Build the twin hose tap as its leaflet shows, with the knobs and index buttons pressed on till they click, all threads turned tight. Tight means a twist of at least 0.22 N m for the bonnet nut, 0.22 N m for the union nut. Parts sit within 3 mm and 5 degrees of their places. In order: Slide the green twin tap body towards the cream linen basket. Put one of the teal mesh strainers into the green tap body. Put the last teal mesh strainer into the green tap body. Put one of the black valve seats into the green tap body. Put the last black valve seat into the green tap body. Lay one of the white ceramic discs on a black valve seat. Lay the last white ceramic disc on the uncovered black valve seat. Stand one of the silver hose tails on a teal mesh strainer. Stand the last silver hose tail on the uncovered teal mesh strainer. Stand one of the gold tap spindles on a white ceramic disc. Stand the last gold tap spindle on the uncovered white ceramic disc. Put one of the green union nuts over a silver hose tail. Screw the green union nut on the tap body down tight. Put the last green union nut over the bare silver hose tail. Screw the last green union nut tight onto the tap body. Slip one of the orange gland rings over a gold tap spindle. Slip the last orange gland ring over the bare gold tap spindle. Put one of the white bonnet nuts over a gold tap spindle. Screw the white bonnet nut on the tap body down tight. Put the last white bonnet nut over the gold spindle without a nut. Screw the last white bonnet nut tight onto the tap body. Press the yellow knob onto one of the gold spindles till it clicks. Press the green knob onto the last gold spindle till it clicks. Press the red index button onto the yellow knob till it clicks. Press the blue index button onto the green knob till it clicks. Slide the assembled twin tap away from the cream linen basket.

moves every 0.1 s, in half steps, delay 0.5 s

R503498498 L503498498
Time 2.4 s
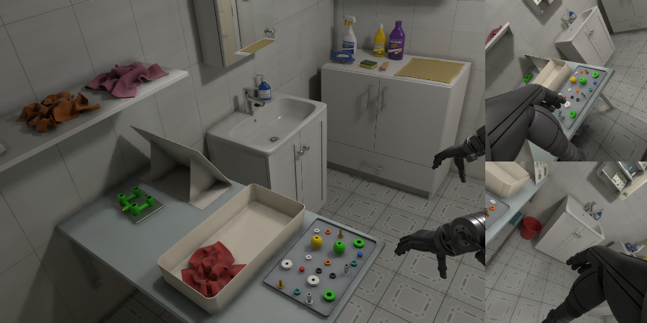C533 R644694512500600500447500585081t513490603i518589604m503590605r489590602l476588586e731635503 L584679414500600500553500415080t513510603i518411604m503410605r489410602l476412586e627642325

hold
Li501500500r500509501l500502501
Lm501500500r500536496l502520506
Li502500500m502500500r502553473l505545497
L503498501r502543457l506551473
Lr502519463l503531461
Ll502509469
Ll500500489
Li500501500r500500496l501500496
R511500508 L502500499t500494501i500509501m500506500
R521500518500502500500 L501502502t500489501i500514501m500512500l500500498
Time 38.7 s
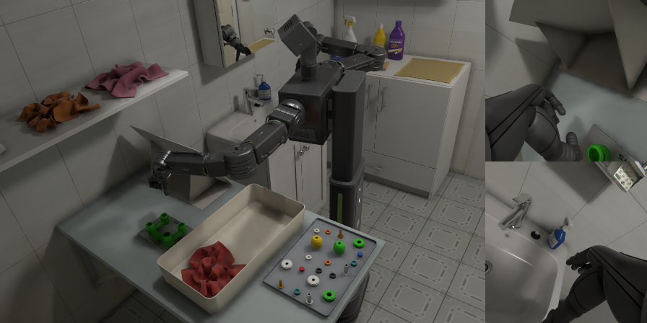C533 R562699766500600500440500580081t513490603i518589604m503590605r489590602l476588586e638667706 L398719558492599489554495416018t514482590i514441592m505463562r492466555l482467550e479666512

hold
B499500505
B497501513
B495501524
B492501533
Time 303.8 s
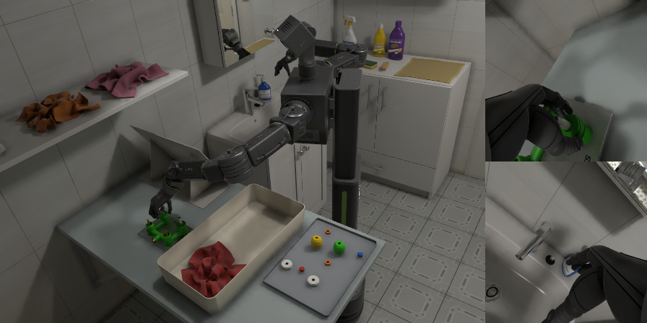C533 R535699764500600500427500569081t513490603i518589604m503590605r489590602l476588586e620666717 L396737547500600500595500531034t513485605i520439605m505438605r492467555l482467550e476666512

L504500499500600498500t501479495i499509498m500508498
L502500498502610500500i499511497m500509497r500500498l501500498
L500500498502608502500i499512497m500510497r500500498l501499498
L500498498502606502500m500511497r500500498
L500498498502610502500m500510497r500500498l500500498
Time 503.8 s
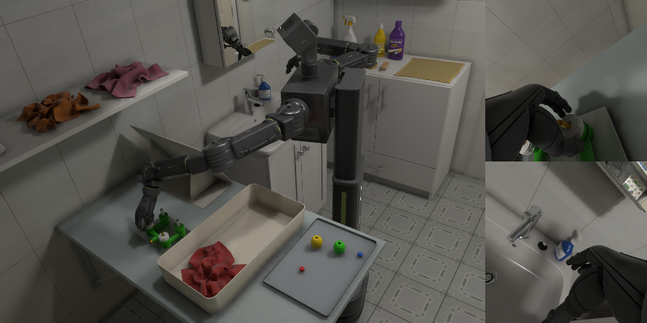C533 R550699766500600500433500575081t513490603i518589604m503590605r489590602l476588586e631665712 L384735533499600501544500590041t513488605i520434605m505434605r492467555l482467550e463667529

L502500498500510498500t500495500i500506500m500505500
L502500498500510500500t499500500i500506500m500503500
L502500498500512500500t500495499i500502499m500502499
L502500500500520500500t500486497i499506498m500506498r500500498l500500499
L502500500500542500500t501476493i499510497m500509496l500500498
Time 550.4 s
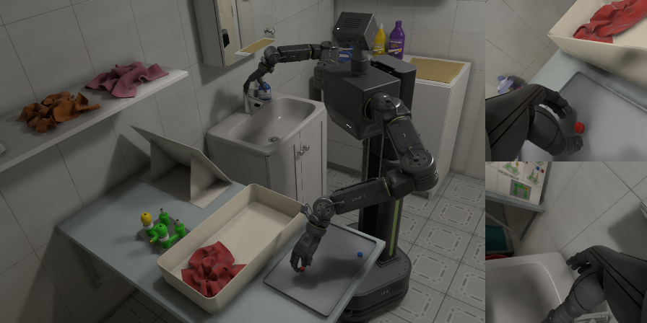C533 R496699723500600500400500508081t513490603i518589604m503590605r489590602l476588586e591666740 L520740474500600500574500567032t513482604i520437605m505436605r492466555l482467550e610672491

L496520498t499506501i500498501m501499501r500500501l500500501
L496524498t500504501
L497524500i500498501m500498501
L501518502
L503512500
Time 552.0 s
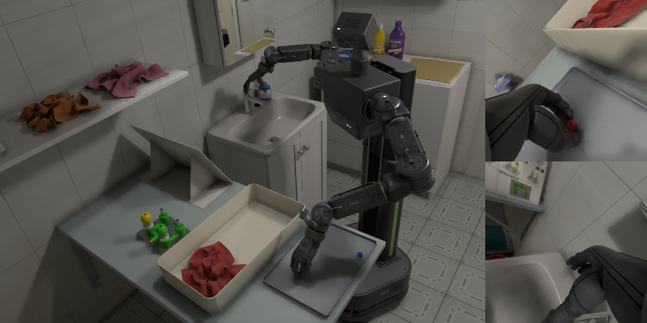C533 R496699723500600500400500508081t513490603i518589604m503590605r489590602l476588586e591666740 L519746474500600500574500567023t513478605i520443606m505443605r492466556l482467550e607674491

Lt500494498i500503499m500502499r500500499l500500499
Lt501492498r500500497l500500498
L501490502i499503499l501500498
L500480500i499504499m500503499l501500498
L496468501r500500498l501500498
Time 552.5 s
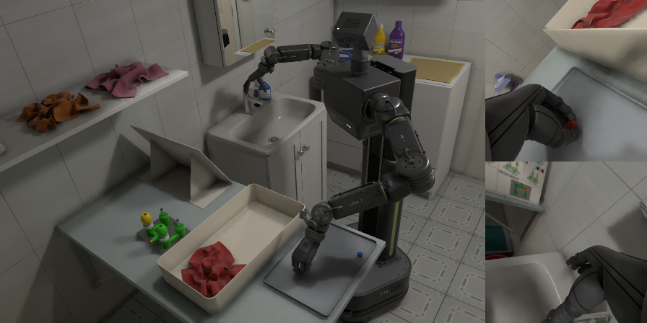C533 R496699723500600500400500508081t513490603i518589604m503590605r489590602l476588586e591666740 L519746474500600500574500567011t513474605i520451606m505449606r492466556l482467550e607674491

L488460502r500500498l500500498e496482498
L477452506
L465448508500498500500
L454442510r500499499l500499499
L444438510
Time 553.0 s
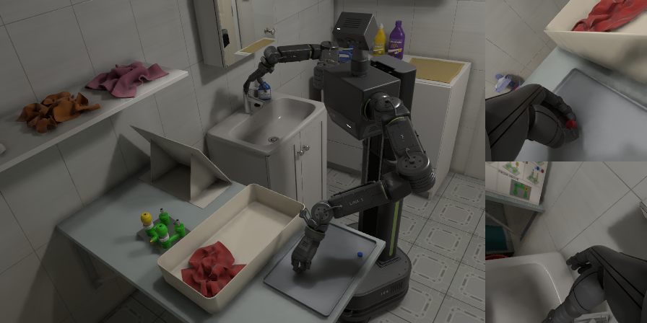C533 R496699723500600500400500508081t513490603i518589604m503590605r489590602l476588586e591666740 L519744474500600500574500567010t513473605i520450606m505449606r492466553l483467548e608674491

L431432513498498501500
L421426514498496501500
L413422514
L407420517500496500500
L404424519500496500500
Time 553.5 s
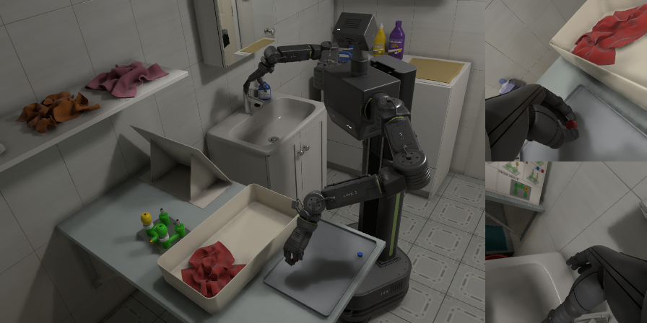C533 R496699723500600500400500508081t513490603i518589604m503590605r489590602l476588586e591666740 L513734475500600500573500568010t513473605i520450606m505449606r492466551l482467546e604671491

L404432519e403472539
L417456516
L435480512500498503500
L461496506
hold
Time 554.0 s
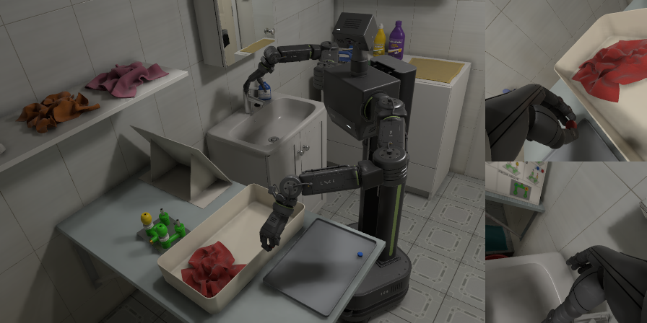C533 R496699723500600500400500508081t513490603i518589604m503590605r489590602l476588586e591666740 L495718478500600500572500570010t513473605i520450606m505449606r492465550l482466545e589667493

L497500500
hold
hold
hold
hold
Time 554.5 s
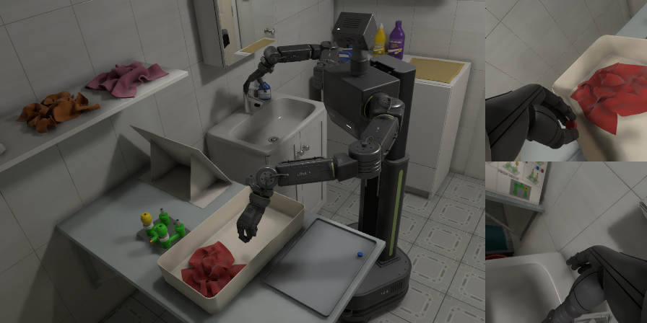C533 R496700723500600500400500508081t513490603i518589604m503590605r489590602l476588586e592666740 L480712481500600501571500571010t513473605i520450606m505449606r492465550l482466545e573664500

hold
L502500499
hold
hold
L502498499
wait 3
B503500497
B512500486
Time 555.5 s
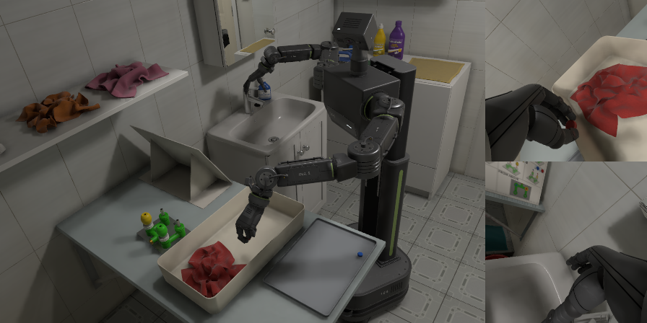C533 R496699723500600500400500508081t513490603i518589604m503590605r489590602l476588586e592666740 L479712480499600500571500571010t513473605i520450606m505449606r492465550l482466545e572664501

B524501470
B535501456
B544500445
B551500438
B553500435
B552500436
B548500441
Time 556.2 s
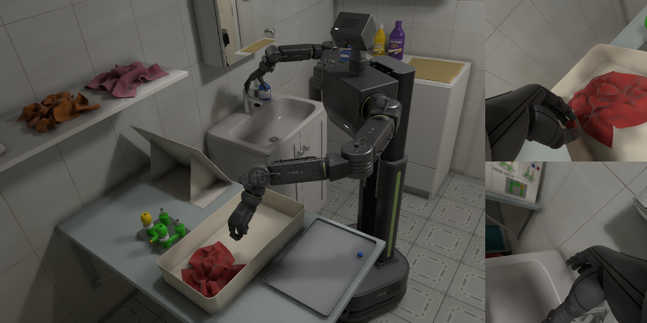C533 R497699726500600500401500512081t513490603i518589604m503590605r489590602l476588586e592666739 L470711484499600500574501568010t513473605i520450606m505449606r492465550l482466545e562664501

Lt502494498i499504498r499500499 B540500450
B530500463
B518501478
hold
hold
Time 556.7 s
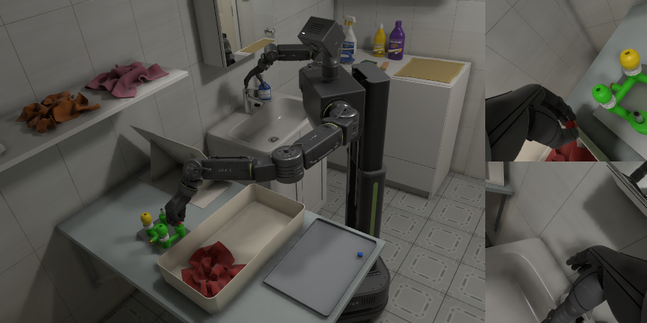C533 R496699739500600500406500534081t513490603i518589604m503590605r489590602l476588586e593666731 L416713510500600501587500550010t513473605i520450606m505449606r492465550l482466545e511664506

hold
hold
hold
hold
hold
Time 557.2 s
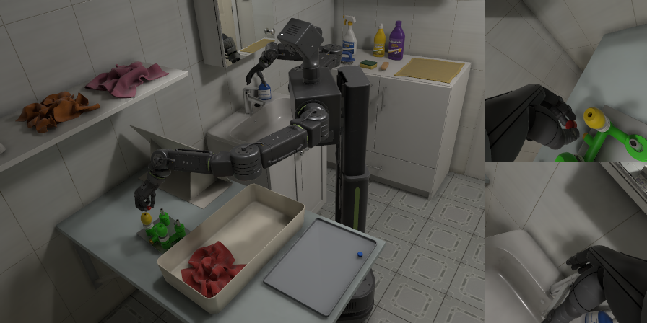C533 R498700747500600499411500545081t513490603i518589604m503590605r489590602l476588586e594666727 L391712529500600500592500539010t514473604i520450605m505449605r491465550l482466545e486664513

hold
hold
hold
hold
L487506507
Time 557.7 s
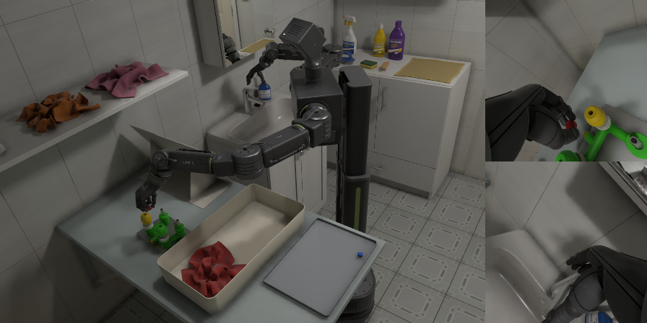C533 R498700747500600500410500544081t513490603i518589604m503590605r489590602l476588586e593666727 L392712529500600500592500539010t514473604i520450605m505449605r491465550l482466545e486664513

L475514513500498500500
L464520519
L464526521498496499500t500494498
L470526518
L477524513
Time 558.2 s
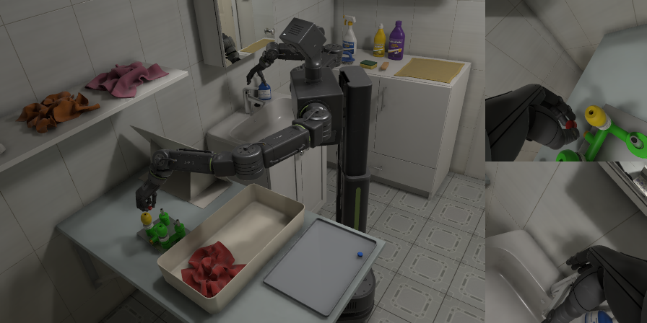C533 R498699747500600500410500544081t513490603i518589604m503590605r489590602l476588586e594666727 L392712529500600500592500539010t514473604i520450605m505449605r491465550l482466545e486664513

L490516506
hold
L501502498
hold
hold
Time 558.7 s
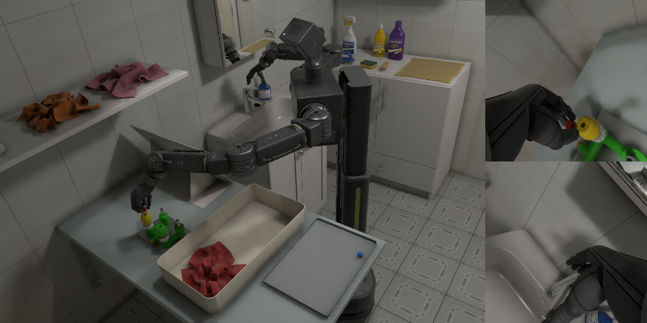C533 R498699747500600500410500544081t513490603i518589604m503590605r489590602l476588586e594666727 L385716532501600500591499541010t513473604i520451605m505449605r491465550l482466545e480667522

hold
L503502499
L503508499
L503512499
L503512499
L503510499
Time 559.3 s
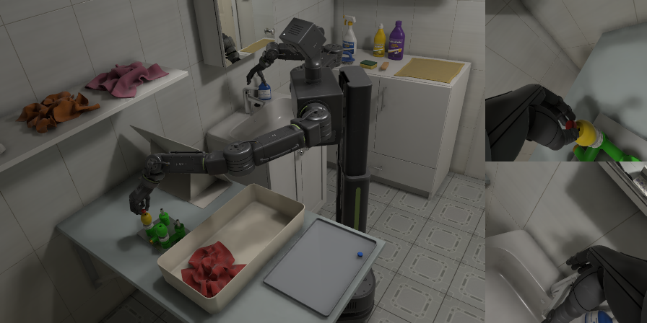C533 R499699747500600500410500544081t513490603i518589604m503590605r489590602l476588586e594666727 L384718533500600500591500541010t513473604i520451605m505449605r491465550l482466545e479668524

L503508499
hold
hold
L501502498
hold
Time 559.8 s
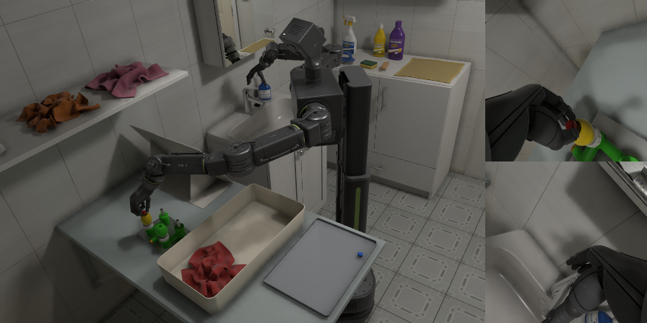C533 R498699747500600500410500544081t513490603i518589604m503590605r489590602l476588586e594666727 L384720533500600500591500541010t513473604i520451605m505449605r491465550l482466545e479669525

hold
Lt500495499i499502500m500502499
L503498499t500498500i500501500m500501500
L503494499t500501500i500499500m500499500
L503488499t500501500m500498500
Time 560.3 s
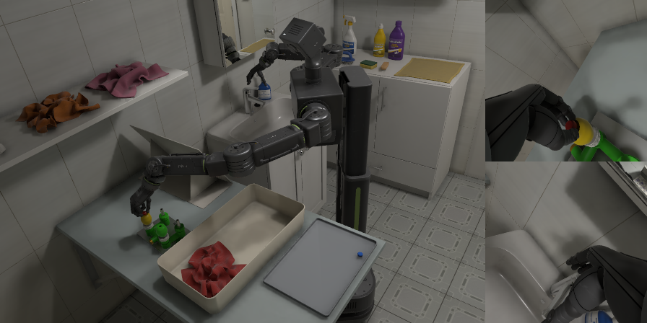C533 R499699747500600500410500544081t513490603i518589604m503590605r489590602l476588586e594666727 L384721533500600500591500541010t513473604i520451605m505450605r491465550l482466545e479670525

L501482498t500502500i500498500m500498500
L497480496t500502500i500497500m500497500
L491484491t500504500i500496500m500496500
L484490487t500502500i500495500m500496500r500500502l500500501
L482498488i500496500r500501504l500501503
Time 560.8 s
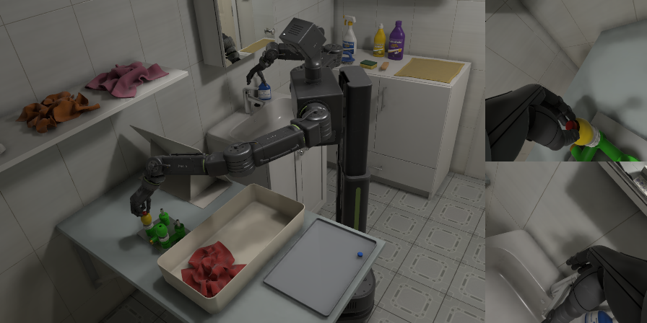C533 R498699747500600500410500544081t513490603i518589604m503590605r489590602l476588586e594666727 L384721533500600500591500541013t513475605i520450606m505449605r491465550l482466545e479670525

L483502489l500501503
L490506493r500500503l501501503
L498508495r500500502
L501510498
L504510497r500500501
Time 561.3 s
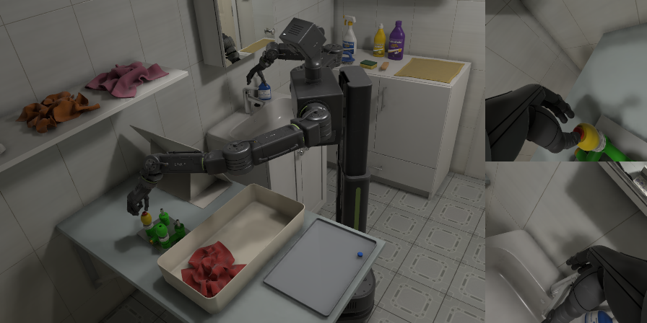C533 R499699747500600500410500544081t513490603i518589604m503590605r489590602l476588586e594666727 L382718532500600500591500541021t513478604i520445605m505444605r491466551l482466546e478669526

L502512496
L502512496t500501500
hold
Lt500502501
hold
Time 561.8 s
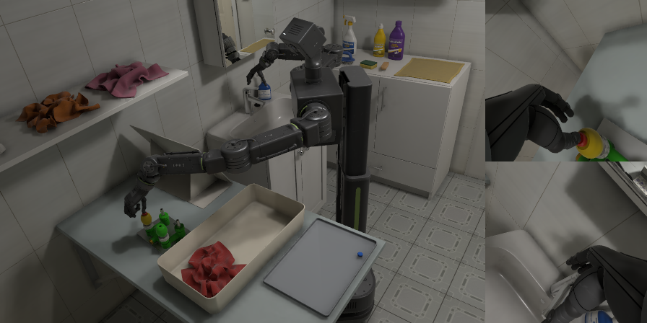C533 R499699747500600500410500544081t513490603i518589604m503590605r489590602l476588586e594666727 L380719531500600500591500541022t513478604i520443605m505443605r491466555l482468550e476669530

Lt500503501
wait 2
L505494496500500500500t500506501i500498500m500498500
L512476495
L530466487t500507501
L553464478t500501500e538474421
L577472467500502500500t500498500e556476401
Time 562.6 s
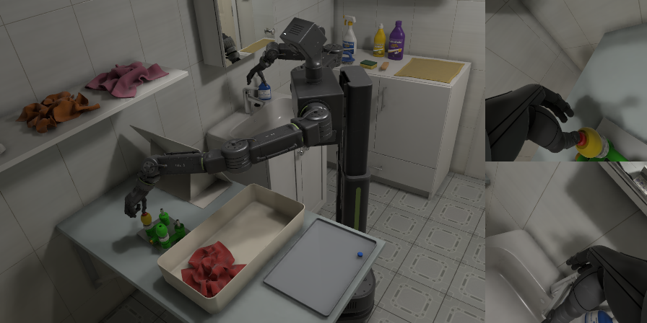C533 R499700747500600500410500544081t513490603i518589604m503590605r489590602l476588586e593666727 L380719531500600500591500541021t513477604i520443605m505443605r491466555l482468550e476670531

L590486460e569482398
L586506463
L569522469t500499499
L544522481
hold
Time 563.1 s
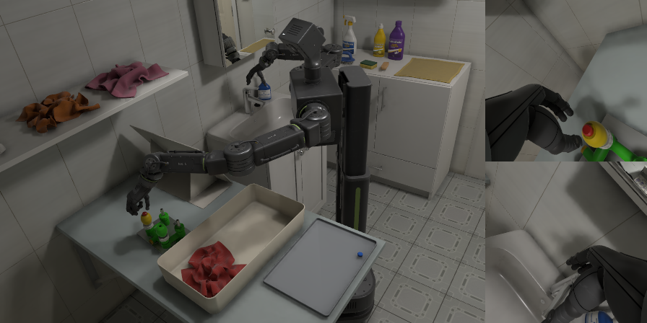C533 R498699747500600499410500544081t513490603i518589604m503590605r489590602l476588586e594666727 L385715529500600500591500541029t513482605i520441605m505441605r491466555l482468550e479667523

hold
hold
hold
hold
B497499503
